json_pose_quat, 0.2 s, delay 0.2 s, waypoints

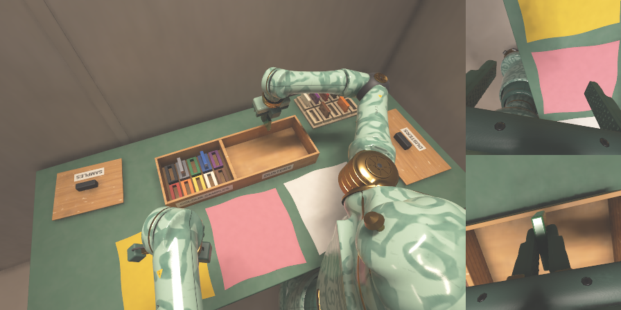R 324 -551 147, 10 -23 -97, -91 -42 1, 12. L 474 -32 257, 0 0 -100, 0 -100 0, 110. Base. Camera 356 78 870, 8 -54 -84, -99 -9 -4
{"right": {"position": [0.324, -0.551, 0.147], "rotation": [0.071, 0.835, -0.536, 0.103], "gripper": 0.012}, "left": {"position": [0.474, -0.032, 0.257], "rotation": [0.000, -1.000, 0.000, 0.000], "gripper": 0.110}, "base": [0.000, 0.000, 0.000]}

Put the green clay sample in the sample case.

{"right": {"position": [0.410, -0.503, 0.147], "rotation": [0.067, 0.837, -0.533, 0.109], "gripper": 0.009}, "left": {"position": [0.475, -0.031, 0.256]}, "base": [0.000, 0.000, -0.001]}
